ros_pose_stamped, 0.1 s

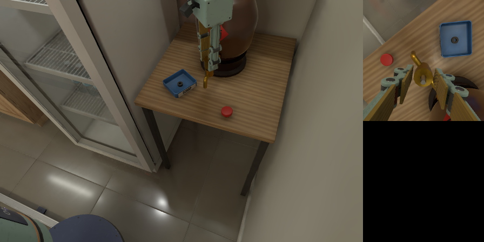R 793 -384 180, 0 0 -100, 71 71 0, 45. Base. Camera 207 -575 720, 49 28 -83, 37 -92 -9
pose: {position: {x: 0.7926, y: -0.3842, z: 0.1798}, orientation: {x: 0.382, y: 0.924, z: -0.002, w: 0.001}}
gripper: {position: 0.0452}
base: {forward: 0.0000, left: 0.0000, turn_left: 0.000}

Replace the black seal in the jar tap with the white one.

gripper: {position: 0.0263}
base: {forward: 0.0000, left: -0.0001, turn_left: 0.000}
